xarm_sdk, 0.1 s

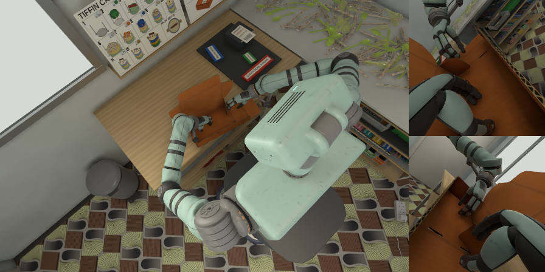R 405 -173 805, 17 33 -93, 46 81 37, 36, tips 12 15 104, 18 63 105, 4 65 106. L 436 -6 775, 0 -1 -100, 1 100 -1, 38, tips 13 -14 104, 18 -65 105, 4 -63 105. Base. Camera 67 208 1764, 32 -17 -93, -66 -75 -9
right.set_servo_cartesian([404.7, -173.1, 805.5, 158.2, -0.4, 150.8])
right.set_gripper_position(380)
right.move_thumb(12.2, 15.3, 103.9)
right.move_index(18.0, 63.4, 105.0)
right.move_middle(3.5, 64.5, 105.6)
left.set_servo_cartesian([436.3, -6.3, 774.7, -179.5, 0.0, 179.4])
left.set_gripper_position(396)
left.move_thumb(13.0, -14.1, 104.0)
left.move_index(17.9, -65.3, 105.4)
left.move_middle(3.6, -63.3, 105.1)
base.move(0.0, 0.0, 0.0)

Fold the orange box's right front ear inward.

right.set_servo_cartesian([384.4, -203.4, 808.2, 154.9, -0.2, 150.3])
right.set_gripper_position(384)
right.move_thumb(12.3, 15.2, 103.9)
right.move_index(17.2, 63.7, 105.0)
right.move_middle(3.6, 63.5, 105.6)
left.set_servo_cartesian([436.0, -4.7, 764.2, -180.0, 0.0, 179.3])
left.set_gripper_position(321)
left.move_thumb(13.0, -21.1, 104.0)
left.move_index(17.9, -61.3, 105.4)
left.move_middle(3.6, -61.3, 105.1)
